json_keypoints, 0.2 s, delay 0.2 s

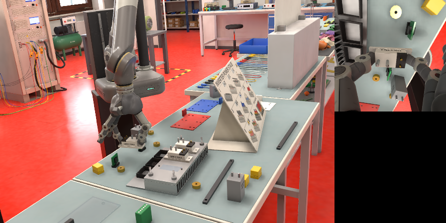R 480 -118 89, 0 -1 -100, -68 -73 1, 56, tips 0 -40 176, 30 108 170, 0 39 178, -30 106 171. Base. Camera 1642 -448 606, -87 36 -34, 41 91 -8
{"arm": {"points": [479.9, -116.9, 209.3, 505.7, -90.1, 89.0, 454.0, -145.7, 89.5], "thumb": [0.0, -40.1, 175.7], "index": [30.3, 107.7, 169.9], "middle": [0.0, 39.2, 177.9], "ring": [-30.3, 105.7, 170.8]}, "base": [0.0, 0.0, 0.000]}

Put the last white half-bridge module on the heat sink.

{"arm": {"points": [527.4, -103.6, 230.2, 528.6, -73.4, 110.1, 526.6, -134.1, 110.2], "thumb": [0.0, -20.0, 170.7], "index": [30.3, 103.1, 172.8], "middle": [0.0, 9.2, 168.9], "ring": [-30.3, 101.5, 173.5]}}
